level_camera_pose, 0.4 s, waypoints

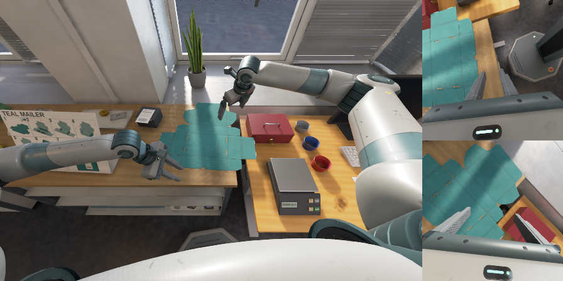R 101 498 573, -11 95 29, 83 -8 56, 128. L -138 586 276, 43 90 6, -7 10 -99, 40. Base. Head -9 52. Camera 680, 0 79 61, 100 0 0
R525624393489595529583492556128 L465647319543590506493510401040 B500500500 E500500

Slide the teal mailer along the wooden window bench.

R509634389499600506600501507128
